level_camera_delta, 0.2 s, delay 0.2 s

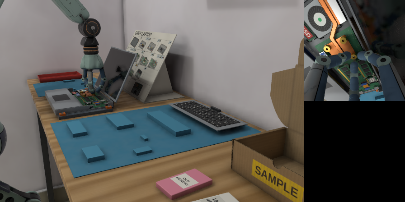R -247 301 1208, 0 100 -1, 85 0 -53, 17, tips 0 -17 146, 14 8 146, -14 8 147. Base. Camera 345, 0 28 96, 100 2 0

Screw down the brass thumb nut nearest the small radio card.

R500500502500397501501t500500500i500500500m500500500 B500500500
